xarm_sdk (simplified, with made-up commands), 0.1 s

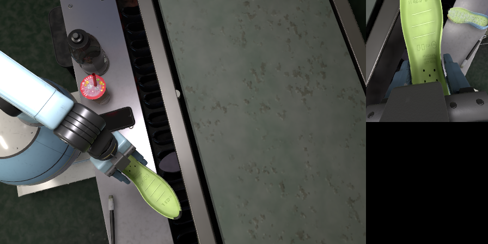R 509 -371 424, 29 -44 -85, -83 -55 0, 56. Camera 625 -441 1277, 5 19 -98, 97 -25 0
arm.set_servo_cartesian([509.3, -371.0, 424.4, 179.9, -31.8, -56.3])
arm.set_gripper_position(507)

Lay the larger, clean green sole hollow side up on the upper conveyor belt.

arm.set_servo_cartesian([559.0, -364.1, 447.1, 180.1, -32.1, -56.3])
arm.set_gripper_position(471)
